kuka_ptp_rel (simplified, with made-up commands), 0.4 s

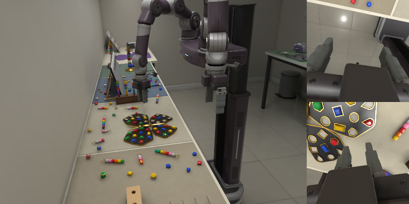R joints -34 56 21 87 0 15 -1, 395 37 100, 0 0 -100, 57 -82 0, 31. L joints 71 22 26 114 0 19 -72, 163 492 240, 0 0 -100, 0 -100 0, 94. Torso joints 861. Base. Camera 470 1239 599, -10 -91 -40, -99 14 -6

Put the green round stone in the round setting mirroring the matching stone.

R: PTP_REL {A1 10.94, A2 -14.37, A3 3.18, A4 15.02, A5 1.03, A6 0.62, A7 -12.48}
L: PTP_REL {A1 0.03, A2 0.08, A3 -0.02, A4 -0.08, A5 0.02, A6 0.04, A7 -0.04}
